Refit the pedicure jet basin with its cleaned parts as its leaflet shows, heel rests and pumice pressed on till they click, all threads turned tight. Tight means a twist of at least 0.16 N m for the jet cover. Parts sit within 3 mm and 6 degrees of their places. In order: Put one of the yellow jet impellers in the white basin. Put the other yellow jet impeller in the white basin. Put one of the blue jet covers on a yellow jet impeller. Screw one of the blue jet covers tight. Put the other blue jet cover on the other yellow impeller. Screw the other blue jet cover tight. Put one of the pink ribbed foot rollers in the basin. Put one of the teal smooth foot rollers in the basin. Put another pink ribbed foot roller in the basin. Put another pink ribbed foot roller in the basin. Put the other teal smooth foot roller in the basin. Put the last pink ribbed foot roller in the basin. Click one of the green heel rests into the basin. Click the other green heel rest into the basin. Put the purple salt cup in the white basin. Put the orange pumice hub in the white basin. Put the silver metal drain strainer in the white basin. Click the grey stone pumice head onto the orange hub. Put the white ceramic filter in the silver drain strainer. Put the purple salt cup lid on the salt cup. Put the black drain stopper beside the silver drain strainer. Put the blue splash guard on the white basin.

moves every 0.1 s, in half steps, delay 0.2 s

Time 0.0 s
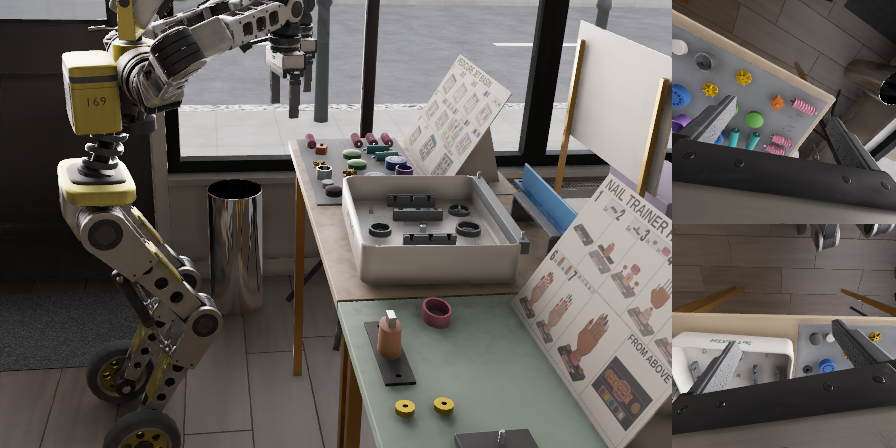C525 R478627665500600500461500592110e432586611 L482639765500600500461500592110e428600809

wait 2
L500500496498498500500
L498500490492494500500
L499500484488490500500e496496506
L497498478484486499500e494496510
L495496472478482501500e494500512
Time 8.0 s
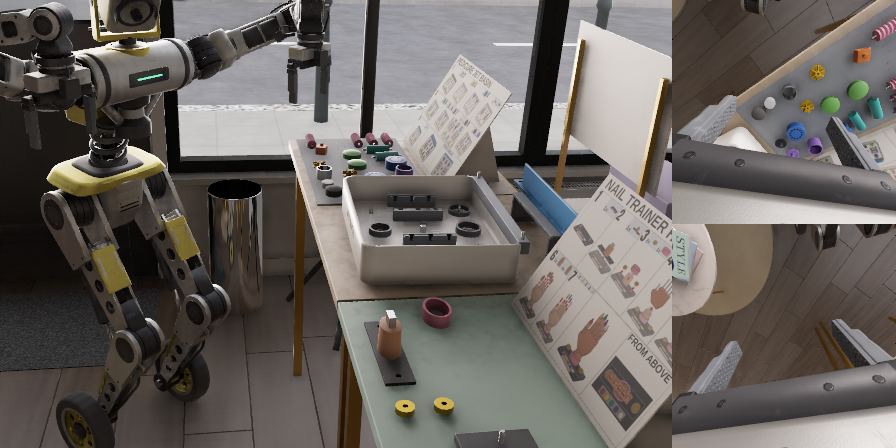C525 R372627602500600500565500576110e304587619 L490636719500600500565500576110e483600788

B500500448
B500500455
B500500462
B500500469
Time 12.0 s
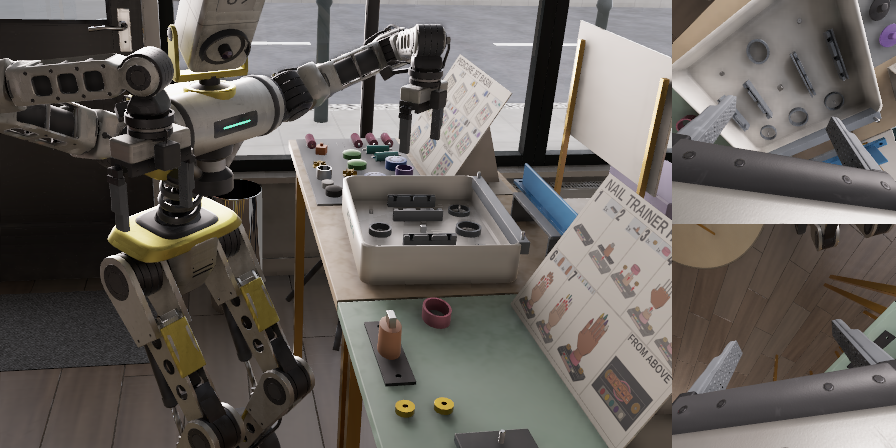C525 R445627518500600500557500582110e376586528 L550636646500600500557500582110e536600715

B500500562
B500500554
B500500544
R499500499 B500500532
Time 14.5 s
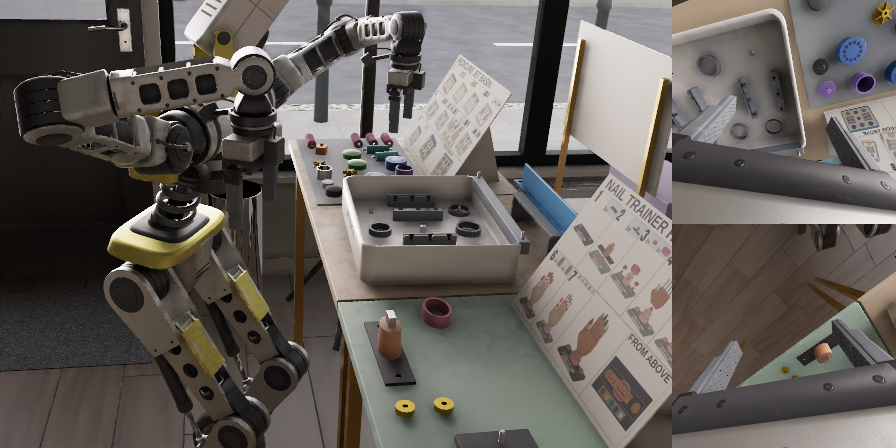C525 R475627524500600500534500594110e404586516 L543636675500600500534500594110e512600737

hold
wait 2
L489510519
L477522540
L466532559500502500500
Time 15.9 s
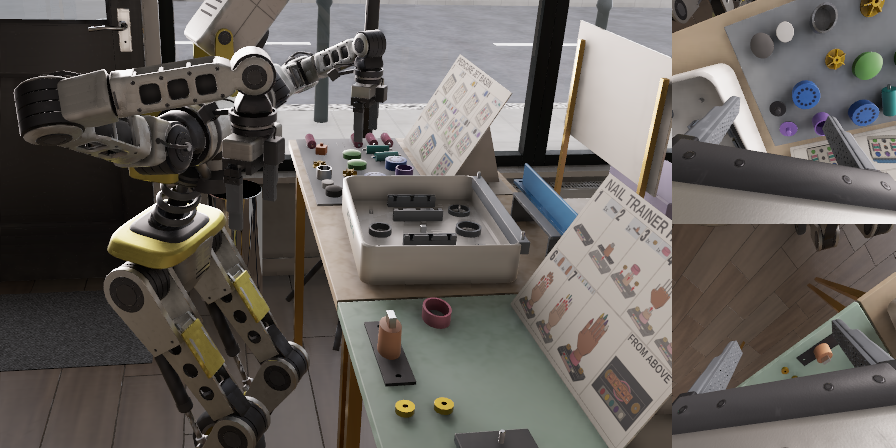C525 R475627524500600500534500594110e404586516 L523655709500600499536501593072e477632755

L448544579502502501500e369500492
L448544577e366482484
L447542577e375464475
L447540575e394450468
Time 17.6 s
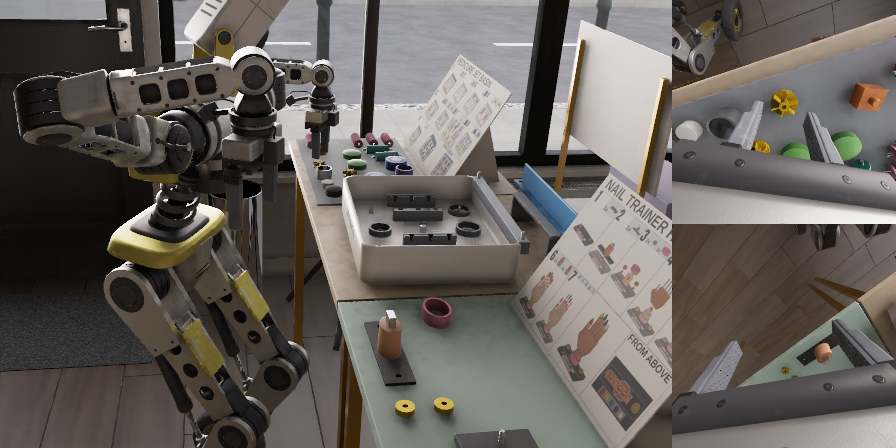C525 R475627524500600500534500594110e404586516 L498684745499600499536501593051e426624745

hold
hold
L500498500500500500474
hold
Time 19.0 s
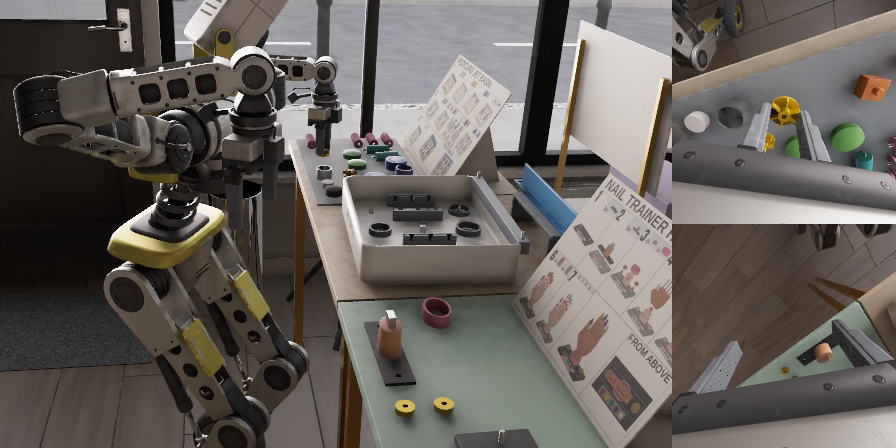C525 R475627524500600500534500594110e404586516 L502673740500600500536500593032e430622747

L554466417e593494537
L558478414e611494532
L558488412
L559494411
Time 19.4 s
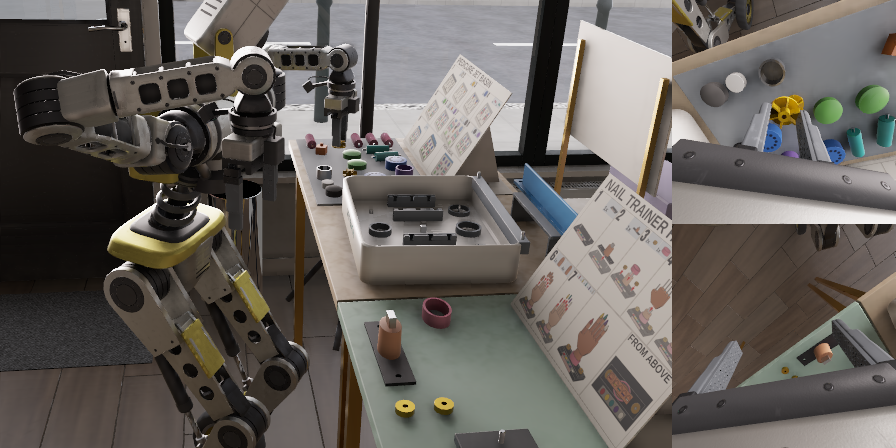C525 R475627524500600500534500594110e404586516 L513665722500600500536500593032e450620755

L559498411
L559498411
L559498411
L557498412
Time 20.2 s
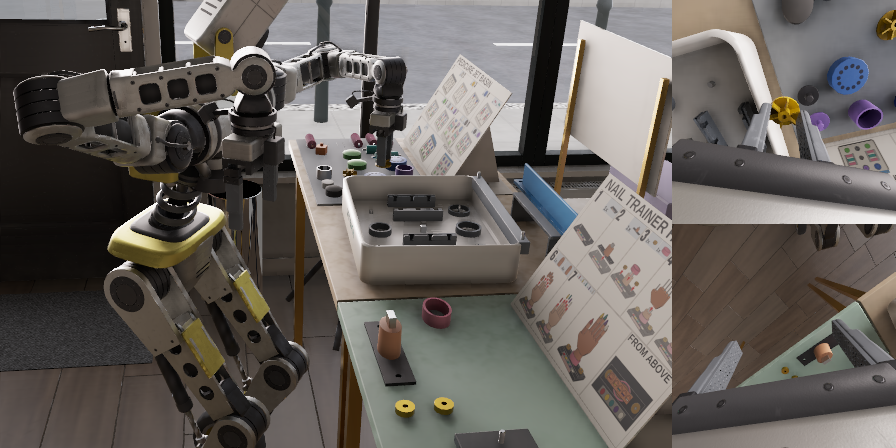C525 R475627524500600500534500594110e404586516 L539664683500600500536500593032e506620745

L557496412
L557496410e576498418
L556498409e566496416
L557498412e558496414
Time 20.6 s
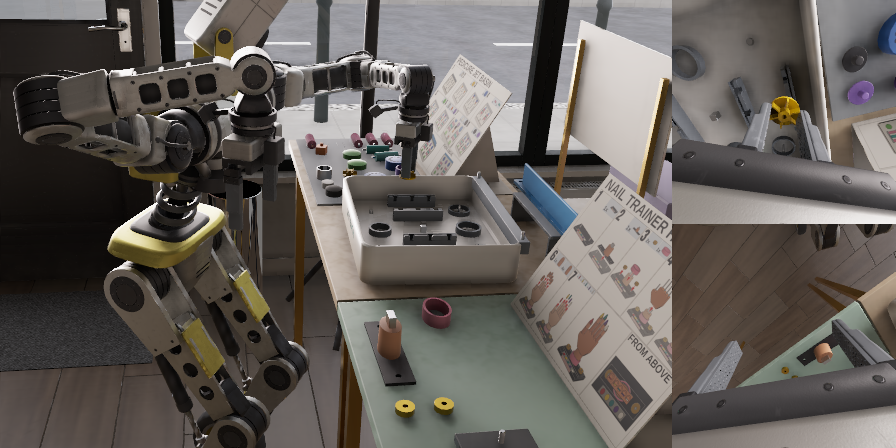C525 R475627524500600500534500594110e404586516 L552663663499600500536500593032e525621728

L557498412e549496410
L555498411e539492406
L555498411
L557500410
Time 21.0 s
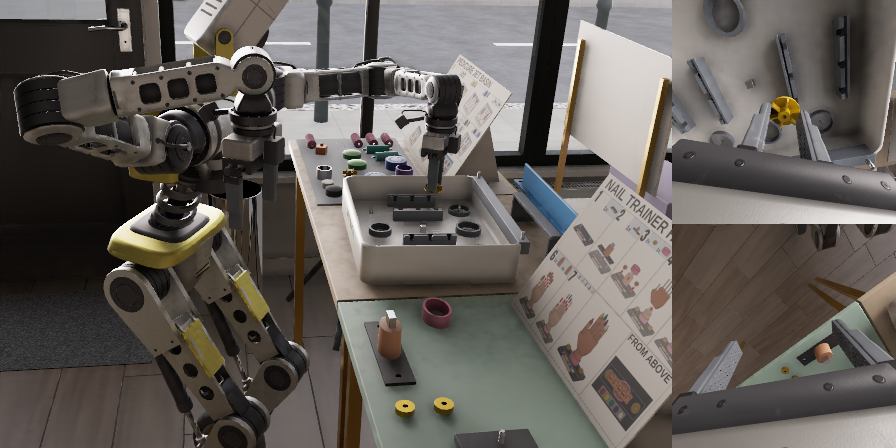C525 R475627524500600500534500594110e404586516 L564662643499600500536500593032e536620708

L557506410
L557512412
L554524417
L547536427
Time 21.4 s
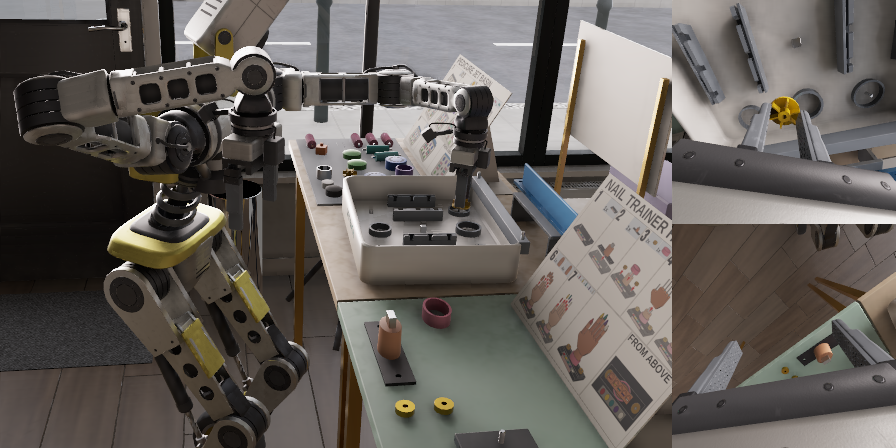C525 R475627524500600500534500594110e404586516 L577664623499600500536500593032e541619684

L533546449
L521546474
L511530492
hold
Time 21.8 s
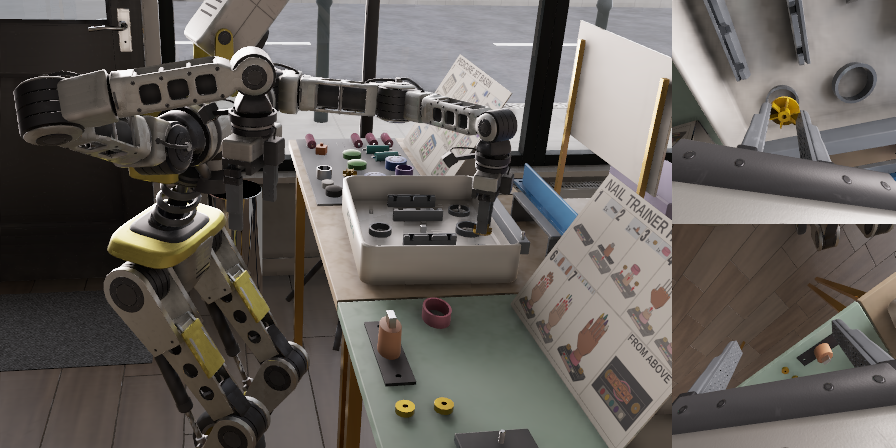C525 R475627524500600500534500594110e404586516 L584673611500600500536500593032e539622668

hold
hold
L504512502
L503524504
L501524503
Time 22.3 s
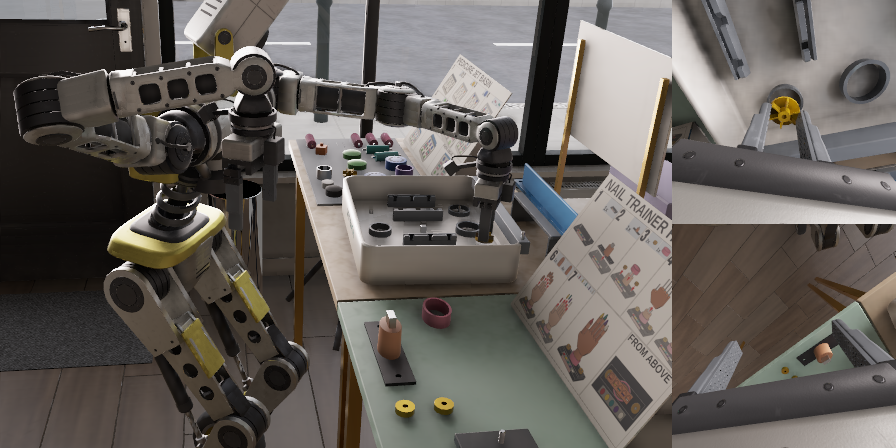C525 R475627524500600500534500594110e404586516 L584674611500600500536500593032e539623667

L500518500
L500516500
L500520500
hold
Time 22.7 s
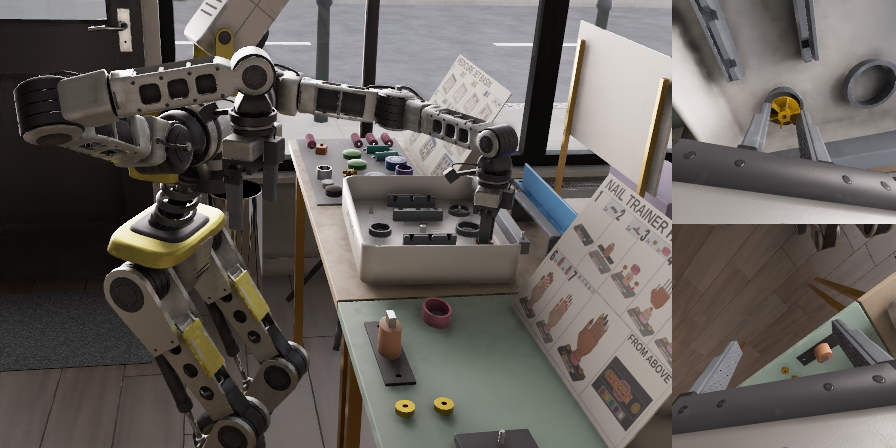C525 R475627524500600500534500594110e404586516 L585679611500600500536500593032e539626667

L500504500
hold
hold
L500500500500500500510
hold
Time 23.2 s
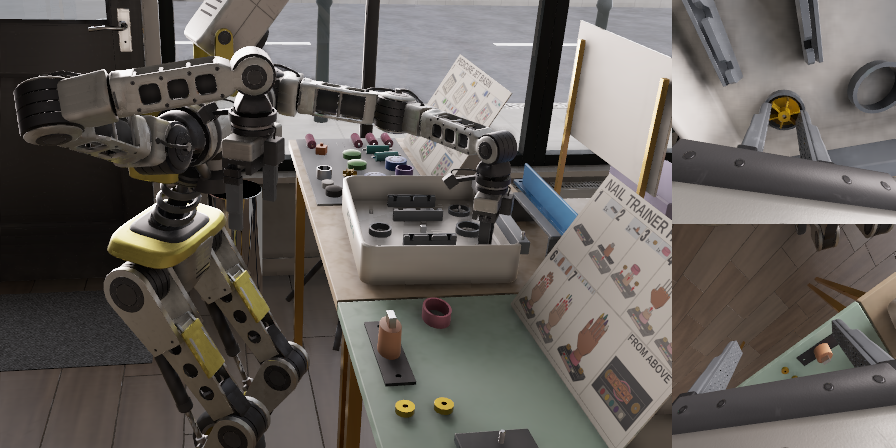C525 R475627524500600500534500594110e404586516 L585681611500600500536500593032e539627667

hold
hold
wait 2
L497476507500502500500
L490450517500506500500e508470530
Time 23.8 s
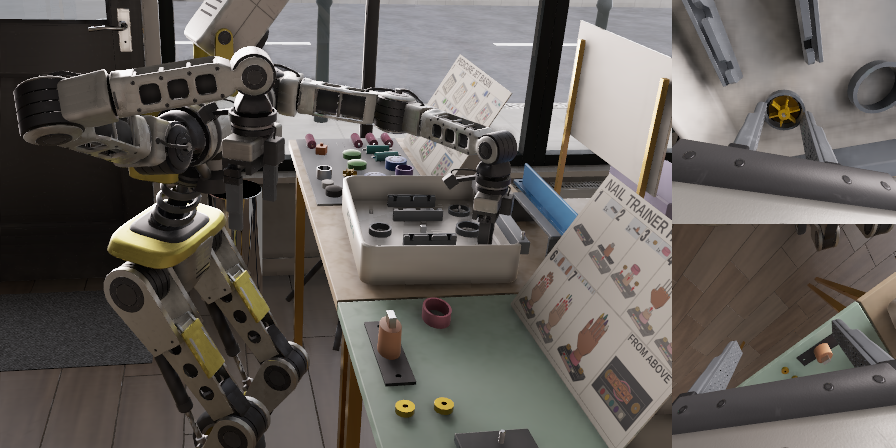C525 R475627524500600500534500594110e404586516 L585681611500600500536500593042e539627667

L476440542500510500500
L464446567500514500500
L456460585500514500500
L448474593501514503500
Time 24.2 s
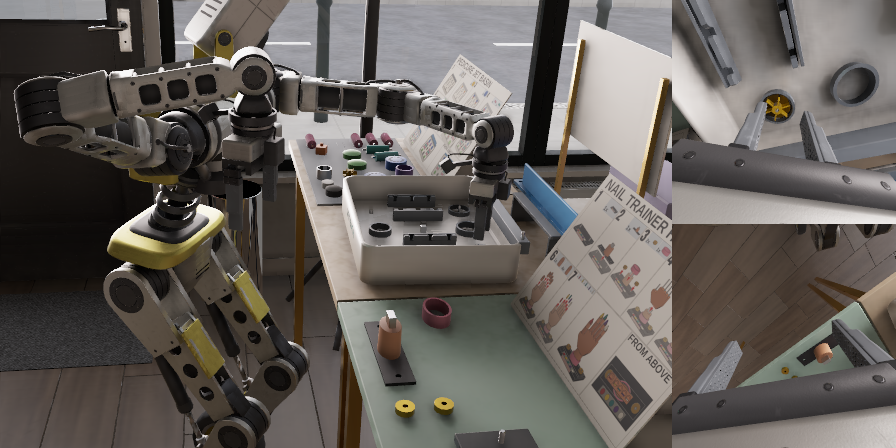C525 R475627524500600500534500594110e404586516 L581671618501600500542500591042e541621681

L446484596501516503500
L446492596499516502500
L445498598501516503500
L445500598502516501500e458498600
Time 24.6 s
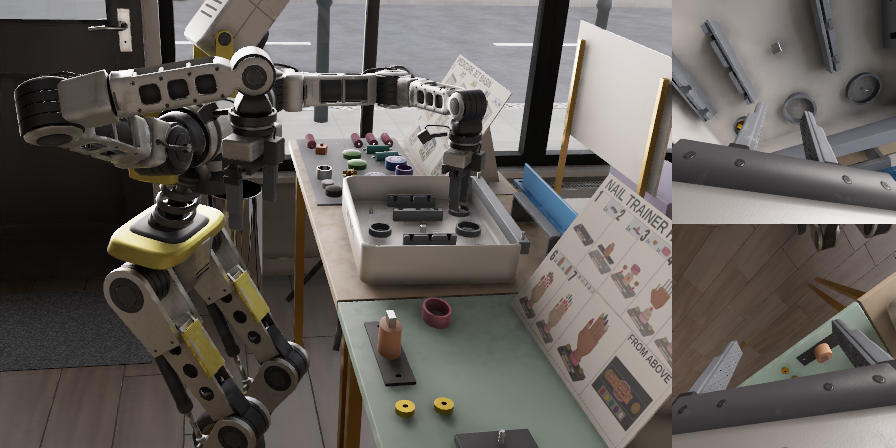C525 R475627524500600500534500594110e404586516 L570666638501600500552500585042e537621705

L448502597502514501500e450494598
L445502598501514503508
L445500598501516503500
L447500599499516502500
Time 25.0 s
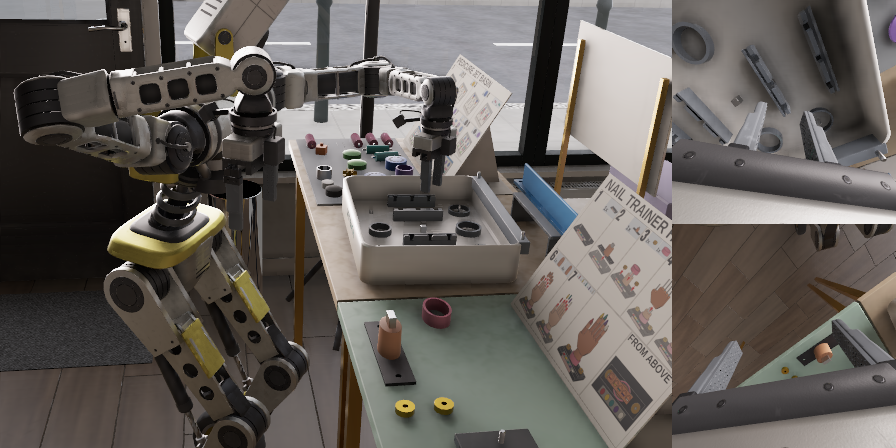C525 R475627524500600500534500594110e404586516 L558666659501600500561500579042e526621727

L447500599499514502500
L446500596502514501500
L446502596502516501500
L447502599502516501500
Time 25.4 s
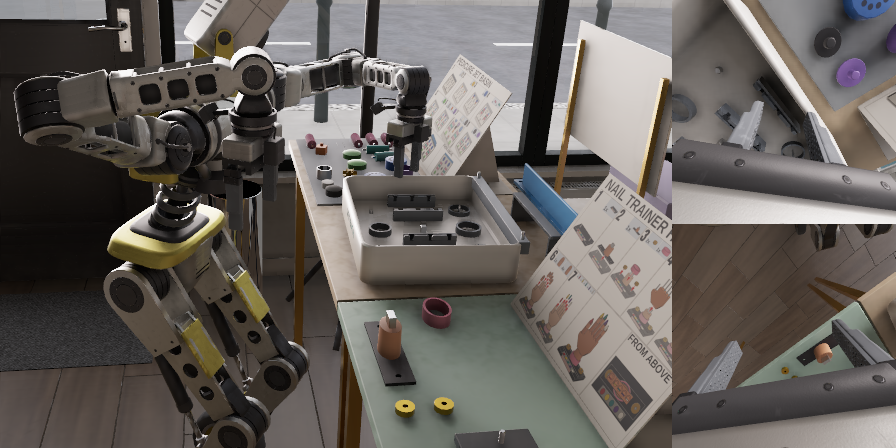C525 R475627524500600500534500594110e404586516 L546665681500600499570500572050e507620745

L447500599500516500500
L446500596499514502500
L447504595501514503500e380494526
L449510595502516501500e381500513
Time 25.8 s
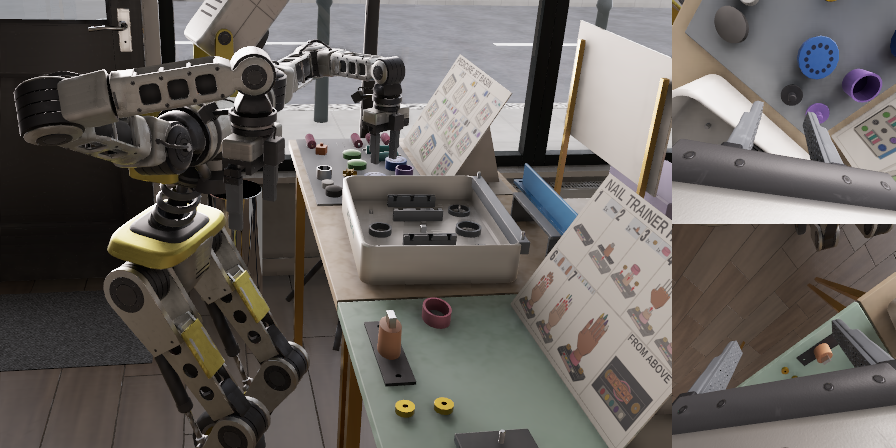C525 R475627524500600500534500594110e404586516 L534666702501600499578500563050e481618755

L450518594502516501500e386498502
L453526586502514501500e399496495
L466534564500514500500e429500491
L480538539500514500500e461500493
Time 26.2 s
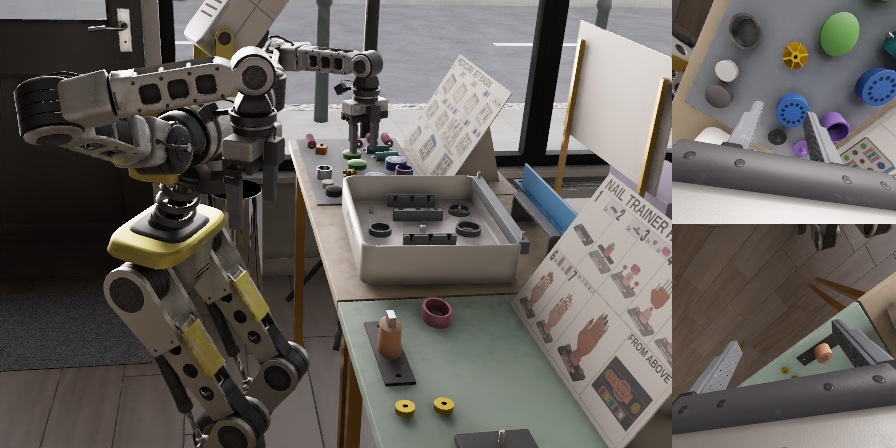C525 R475627524500600500534500594110e404586516 L522669723500600500585500553050e456618756

L489526519502510501500
hold
hold
hold
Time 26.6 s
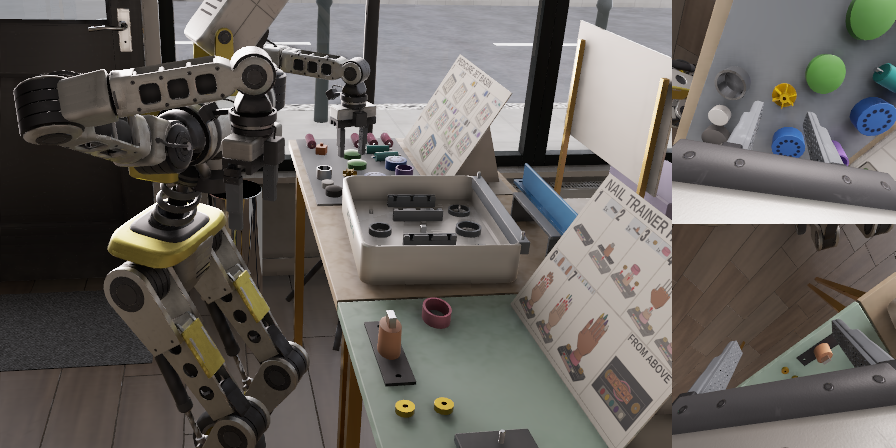C525 R475627524500600500534500594110e404586516 L518675730500600500589500546050e450618755

hold
L500536500
L500568500
L499558502
L500532500e506506501
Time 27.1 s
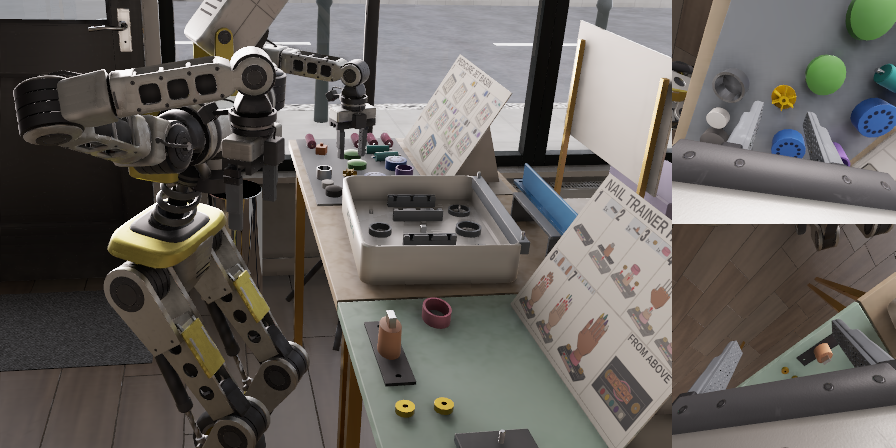C525 R475627524500600500534500594110e404586516 L518680730500600500589500546050e451617755

L500514500
hold
hold
L500500500500500500474
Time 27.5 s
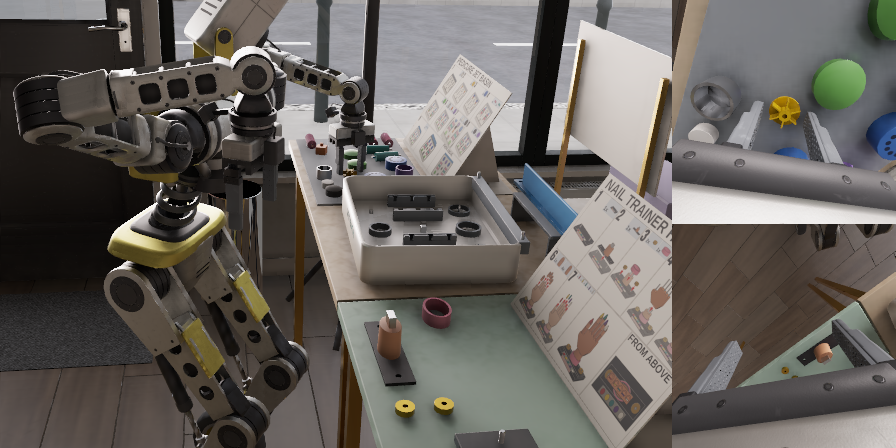C525 R475627524500600500534500594110e404586516 L518687730500600500589500546050e452618755

hold
hold
hold
hold
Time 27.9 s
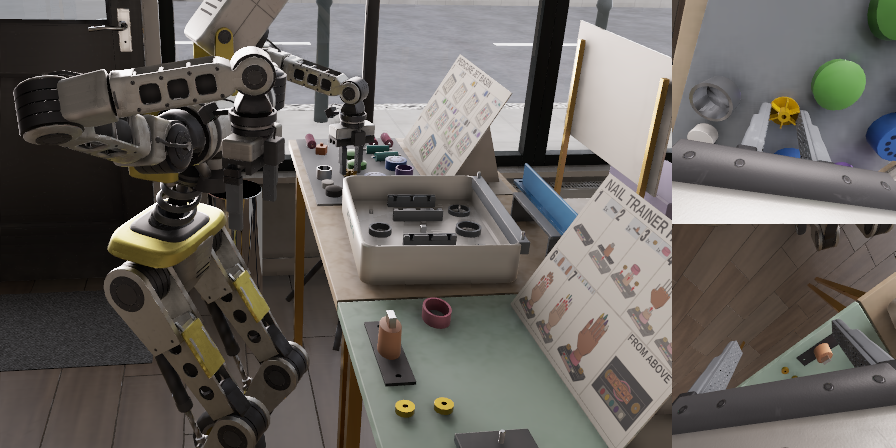C525 R475627524500600500534500594110e404586516 L518687730500600500589500546032e452618755

hold
L507476494
L516454485
L532444464
L548446445
L560454433e598510504
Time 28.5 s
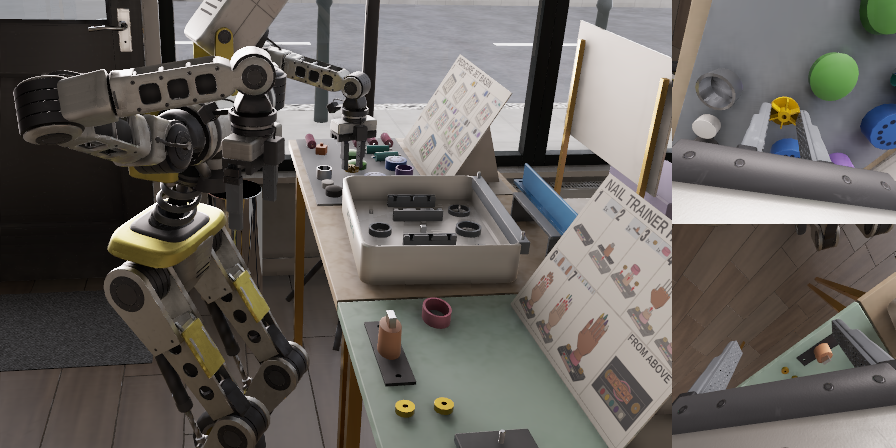C525 R474627524500600500534500594110e404586516 L520680728500600500589500546032e456618756

L567462427e609512498
L569470424e614508487
L569474422
L571478423
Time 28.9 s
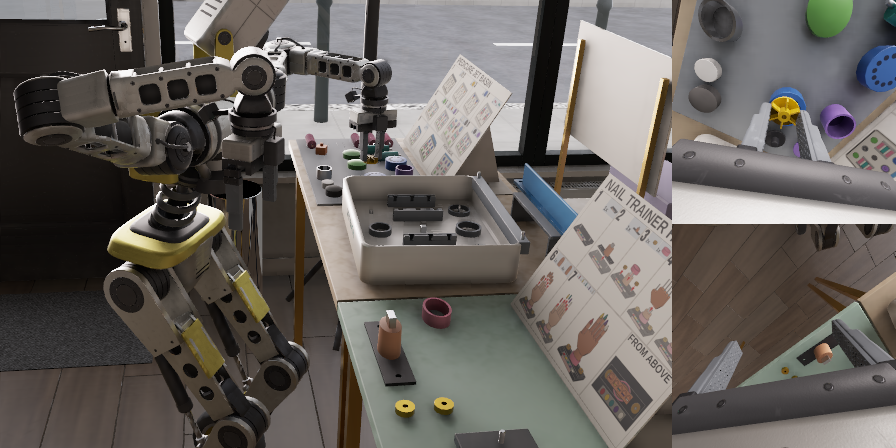C525 R475627525500600500534500594110e404586516 L534670713500600500589500546032e480619755

L571480423
L569482422
L569482422
L572482421
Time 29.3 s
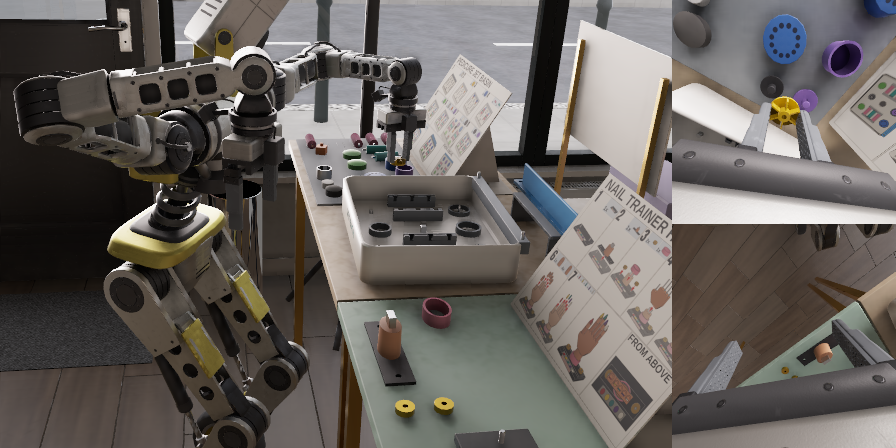C525 R475627524500600500534500594110e404586516 L550666696499600500589501546032e504620747

L572486421
Re500500500 L572496421e571492427
L569508424
L563530430
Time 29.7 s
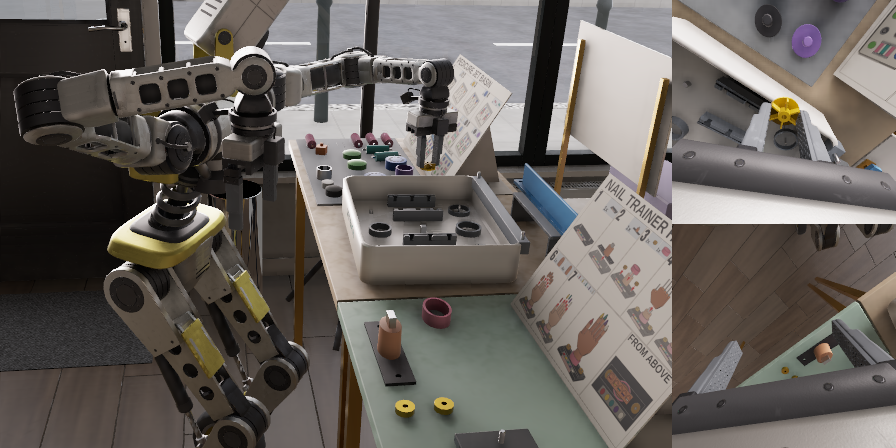C525 R475627524500600500534500594110e404586516 L566662678499600500589501546032e523619731

L554552441
L534560465
L518556486
L505534498
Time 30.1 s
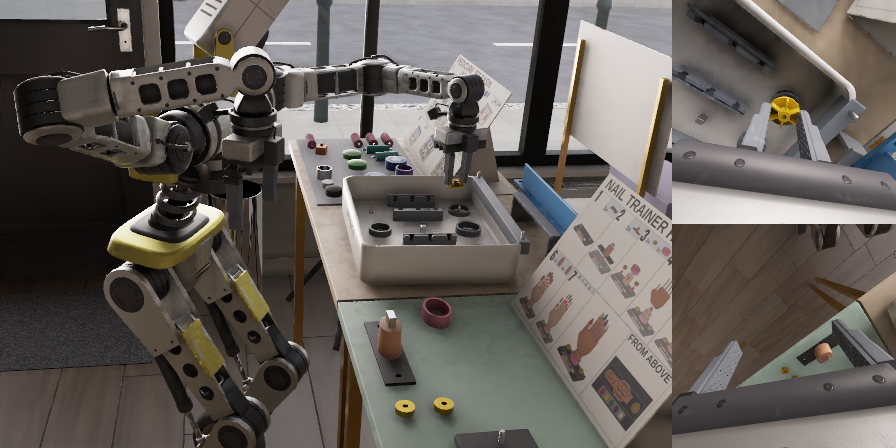C525 R475627524500600500534500594110e404586516 L579670664499600500589501546032e532622718

L502512501
hold
hold
L499504502
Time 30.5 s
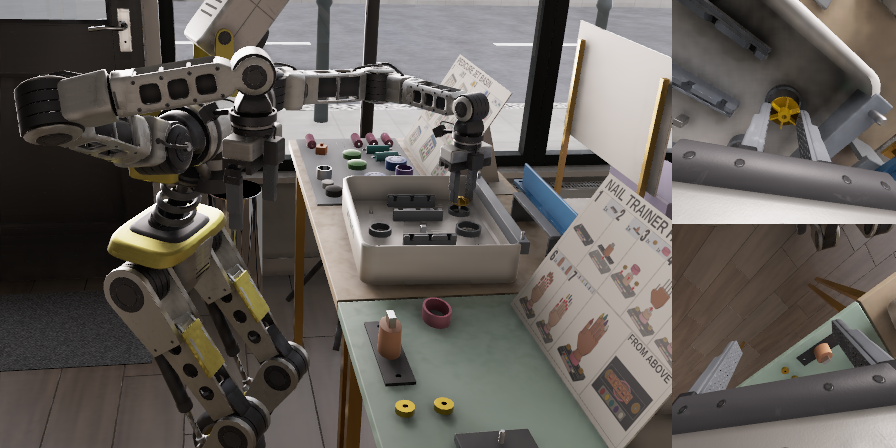C525 R475627524500600500534500594110e404586516 L580676663500600500589500546032e532624717

L497510501
L497514501
L500514500
L500516500
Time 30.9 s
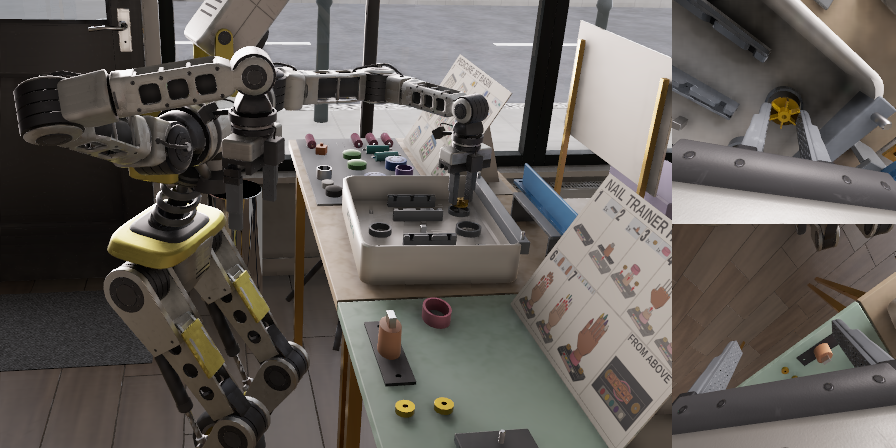C525 R475627524500600500534500594110e404586516 L580678663500600500589500546032e532625717

L500518500
L500512500
hold
hold
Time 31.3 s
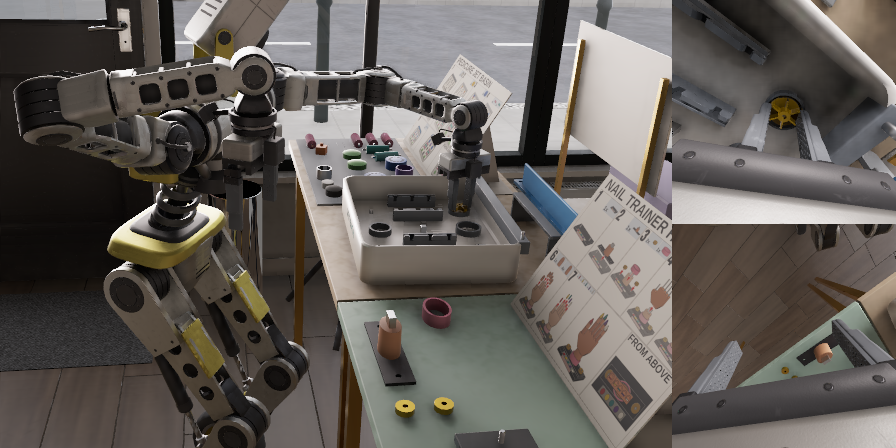C525 R475627524500600500534500594110e404586516 L580681663500600500589500546032e532626717

hold
L500500500500500500510
hold
hold
hold
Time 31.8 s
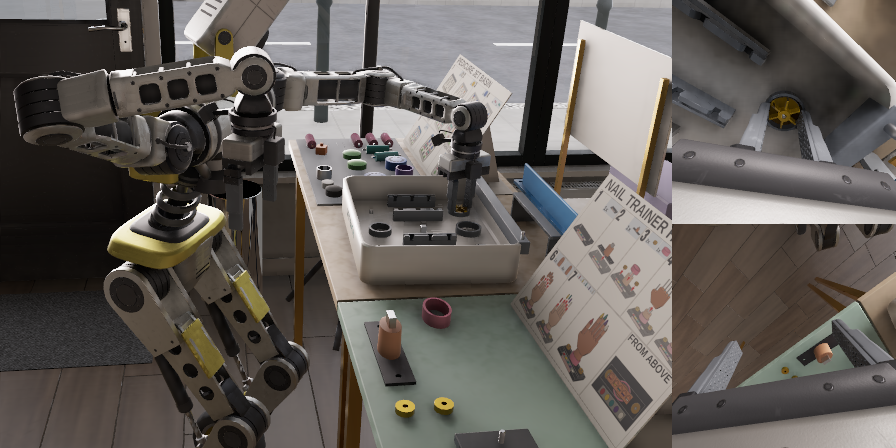C525 R475627524500600500534500594110e404586516 L580681663500600500589500546042e532626717

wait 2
L499474502500494500500
L495448506500486500500
L482430520500476500500e489468524
L467426538500468500500
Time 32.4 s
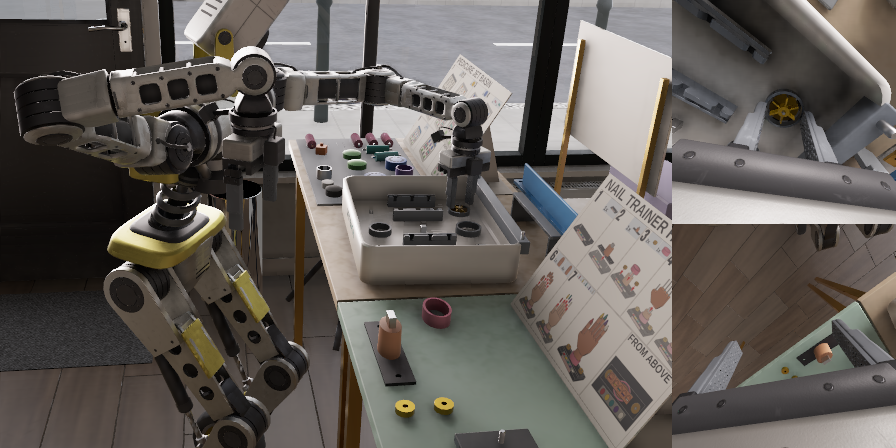C525 R475627524500600500534500594110e404586516 L579676664500600500586500550042e532624718

L451440557500464500500
L438464571500464500530
L433486577499462502500
L430502580499462502500
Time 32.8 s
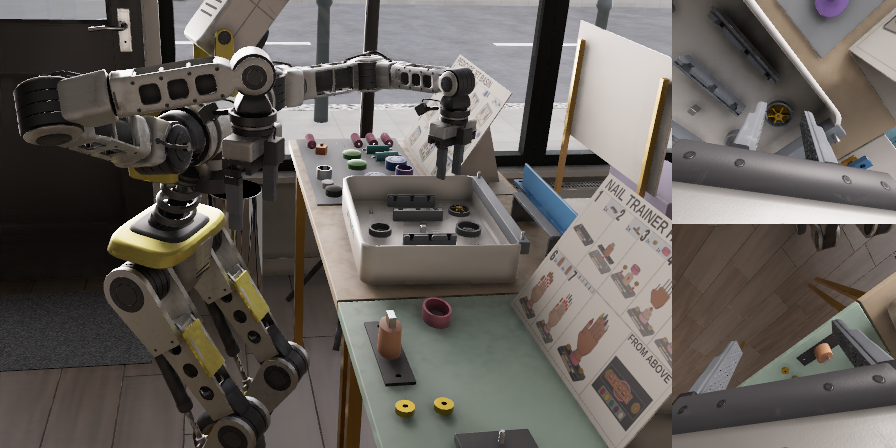C525 R475627524500600500534500594110e404586516 L569663675501600500571500571044e523619730

L430514580499464502500
L431520578502464501500
L431524578502462501500
L431526578499462502500
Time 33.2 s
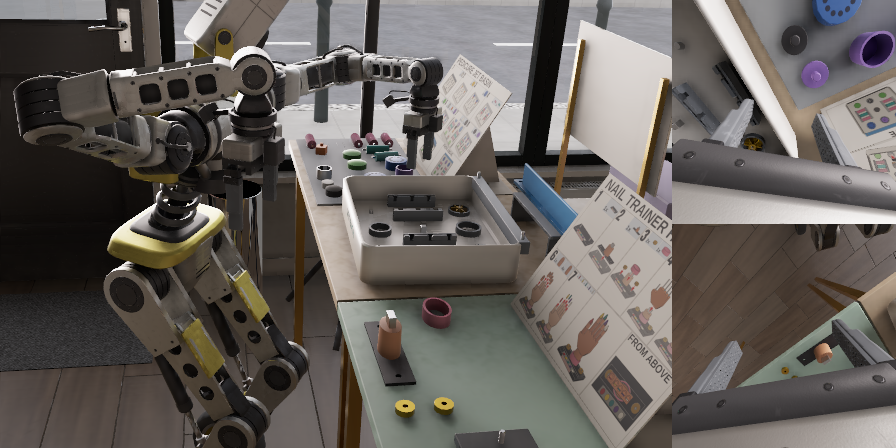C525 R475627524500600500534500594110e404586516 L554665693501600500548500588072e505620746

L433528577499464502500
L438528572500464500500e402498531
L449528558500464500500e421502518
L464526540499466502500
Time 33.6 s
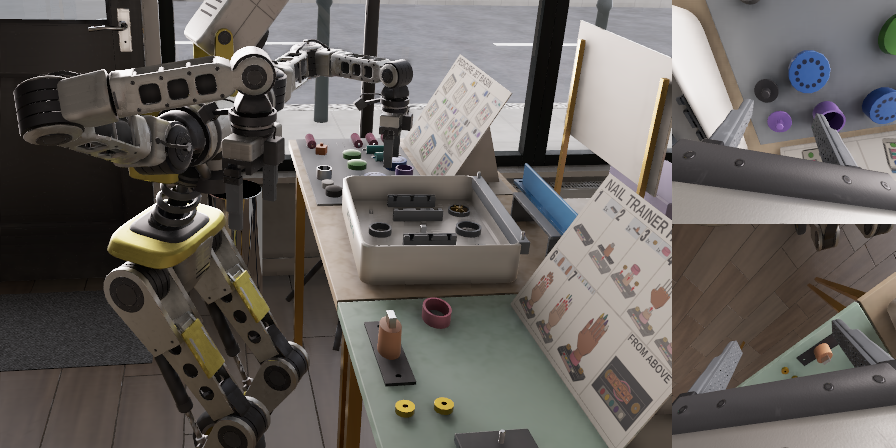C525 R475627524500600500534500594110e404586516 L539671709501600500521500598072e482619755

L482518520501480503500
L495506506502494501500
hold
L500500500500500500500
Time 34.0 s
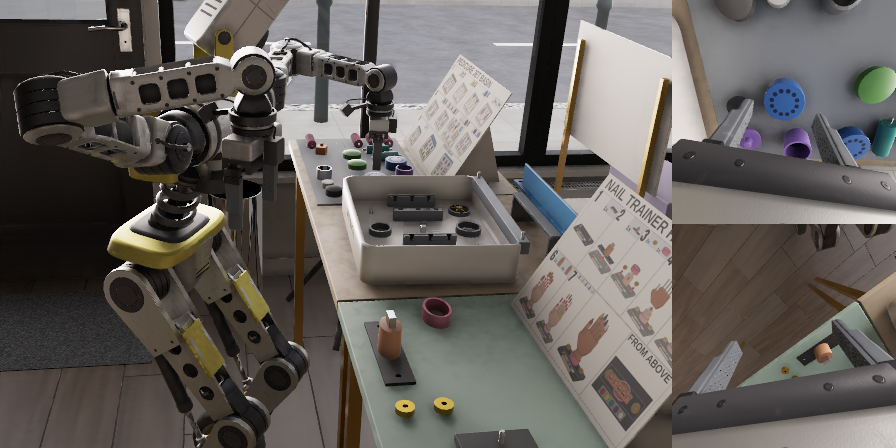C525 R475627524500600500534500594110e404586516 L534675715500600500504500600072e475619756

L500506500
L500536500
L502564501
L502556501
L500532500
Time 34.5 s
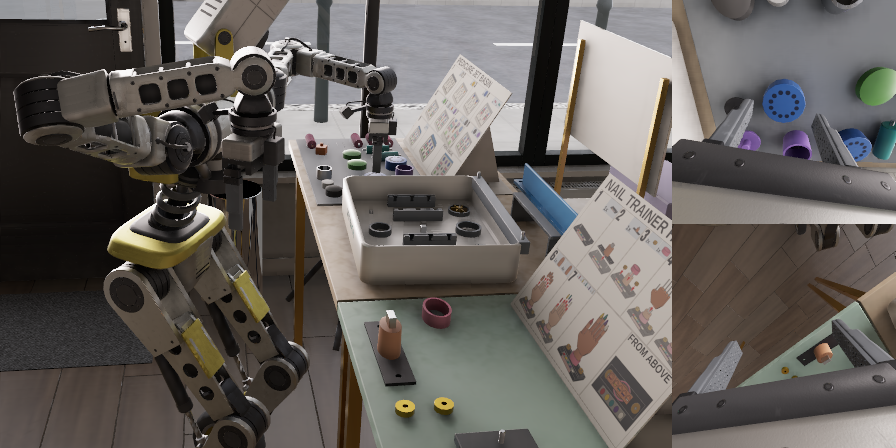C525 R475627524500600500534500594110e404586516 L534680715500600500504500600072e475618756

L498514499
hold
hold
L500500500500500500478
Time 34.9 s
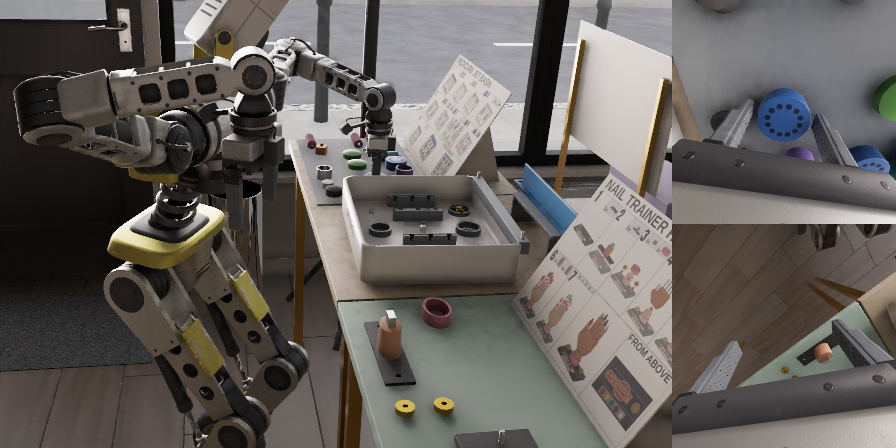C525 R475627524500600500534500594110e404586516 L534687715500600500504500600072e476618756

hold
hold
hold
hold
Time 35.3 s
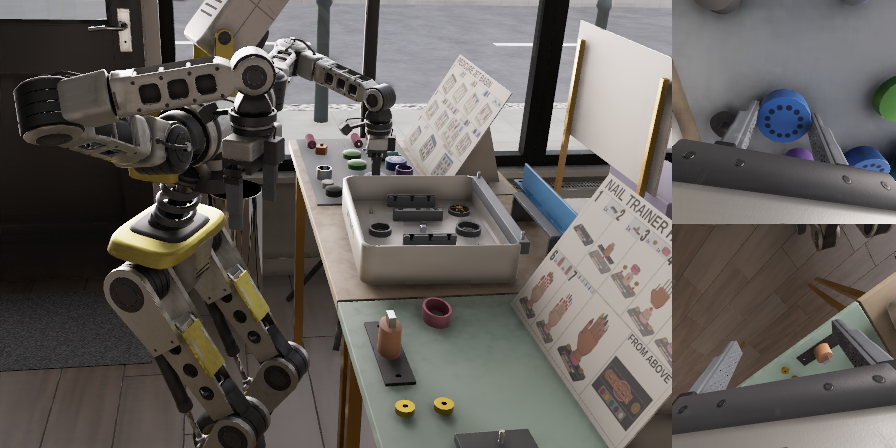C525 R475627524500600500534500594110e404586516 L534687715500600500504500600058e476618756

hold
L504474497500496500490
L506446492500490500500
L511426476500482500500
L520418456500476500500
L530428435500474500500
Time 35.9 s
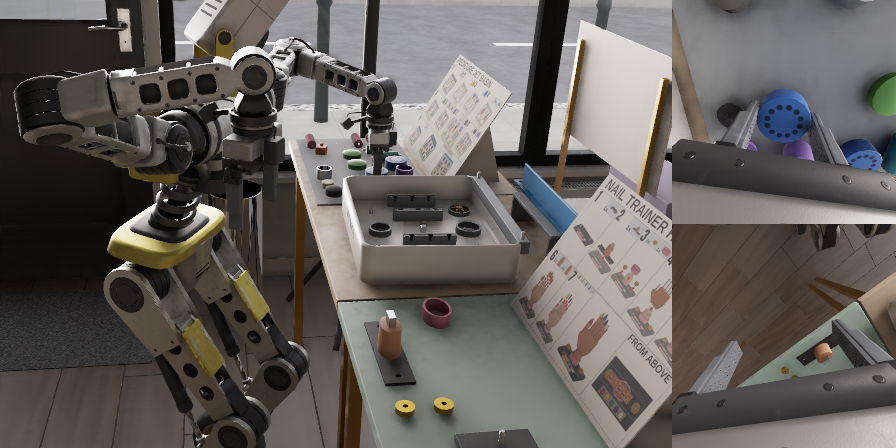C525 R475627524500600500534500594110e404586516 L535679714500600500499500600058e477618756

L538446418499474502500
L545466408499474502500
L547480403500472500500
L546492400500472500500
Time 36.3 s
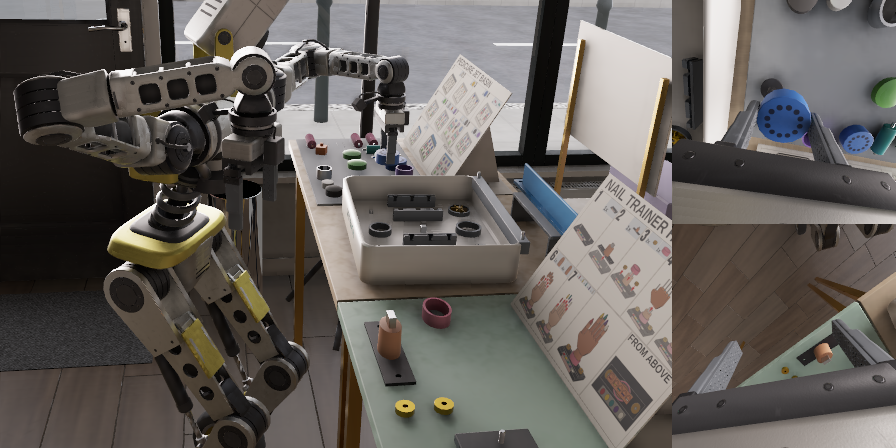C525 R475627524500600500534500594110e404586516 L542664698500600500479500598058e497620750

Re500500500 L548498401499474497500e592496435
L548502401499474497500e585494427
L548502401498472499500e577496421
L546504400500472500500
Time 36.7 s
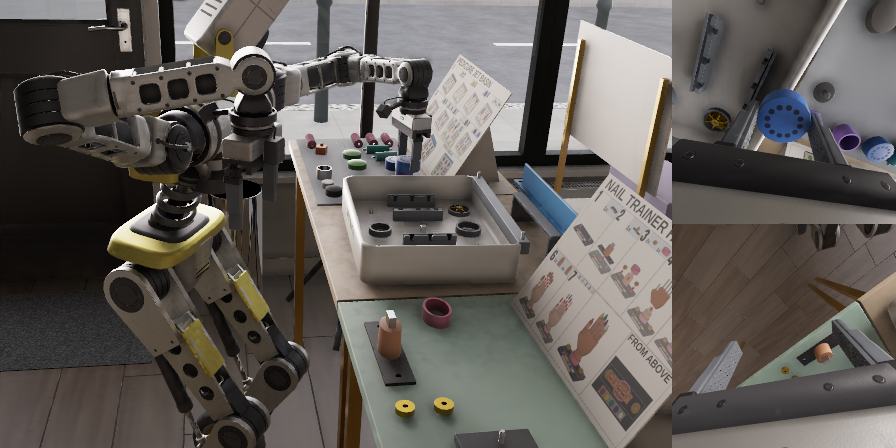C525 R475627524500600500534500594110e404586516 L553663677500600500460500591058e519619735

L548502401501474498500
L548504401499474497500
L548504401498472499500
L548506401498472499500
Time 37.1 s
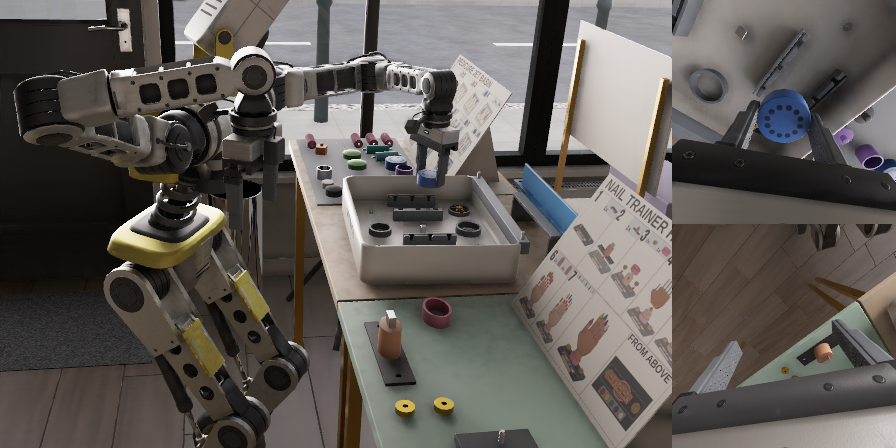C525 R475627524500600500534500594110e404586516 L563663654500600501442499581058e533619715

L548508401498474499500
Re502500501 L547512403499474497500e520494395
L547518403499472497500
L547528409499472497500
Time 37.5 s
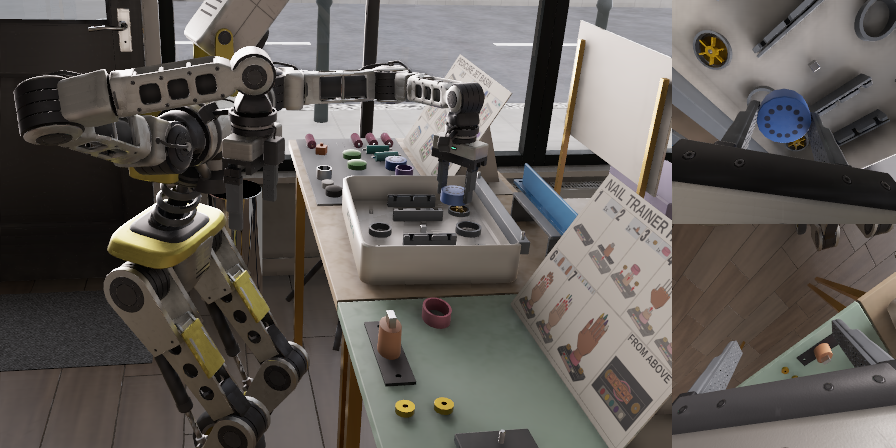C525 R475627524500600500534500594110e404586516 L574665632499600500426499567058e540619692

L542542418500474500500
L531550444498474499500
L516550470499476497500
L509532491499484497500
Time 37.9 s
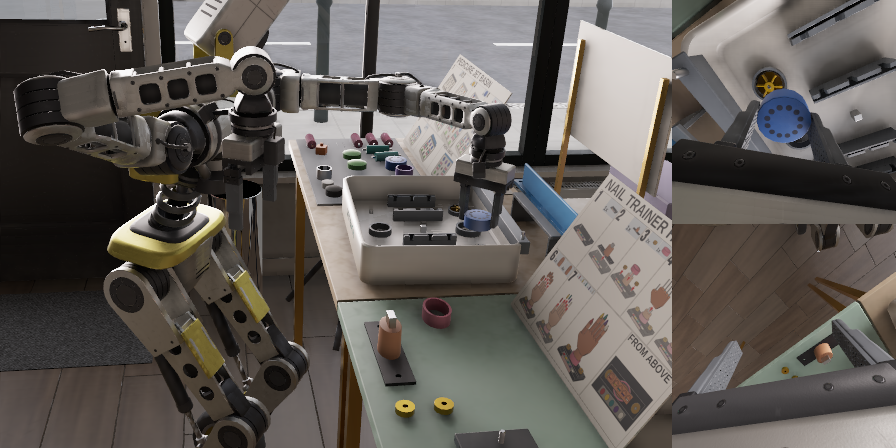C525 R475627524500600500534500594110e404586516 L583672613499600500414499550058e540622669

L504512497
hold
hold
L501506503
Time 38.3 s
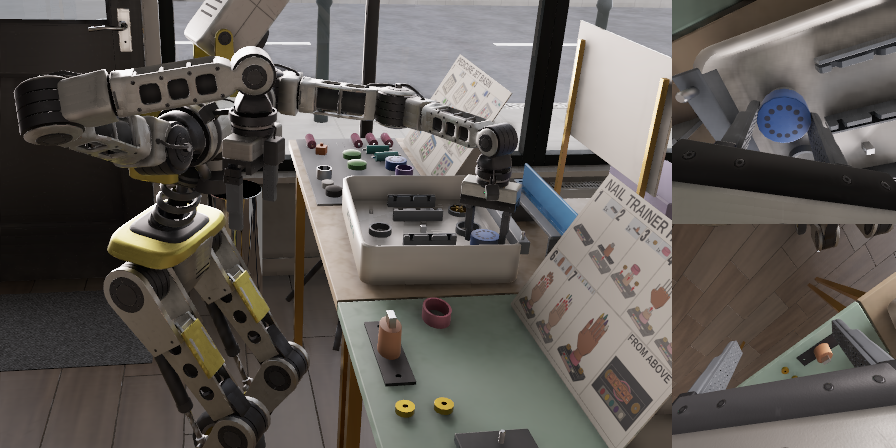C525 R475627524500600500534500594110e404586516 L585677611500600500409500541058e539624667

L501510503
L499514502
L500516500
L500512500
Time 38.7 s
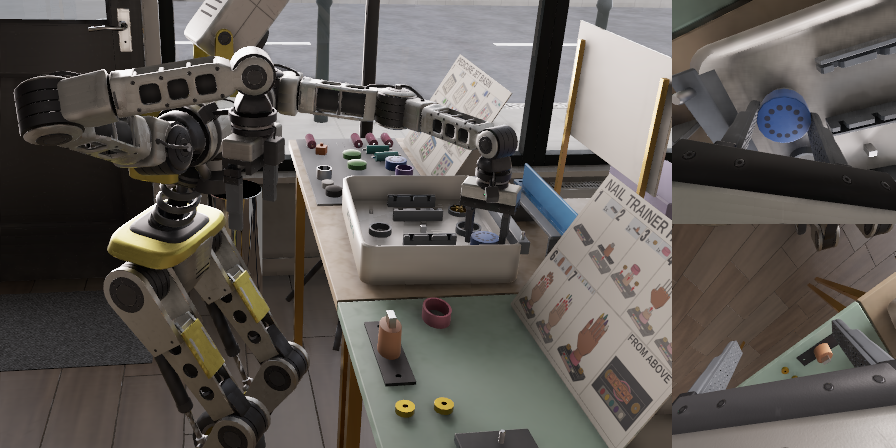C525 R475627524500600500534500594110e404586516 L585679611500600500409500542058e539625668

hold
hold
L502502501500500500507
L502504501500506500500
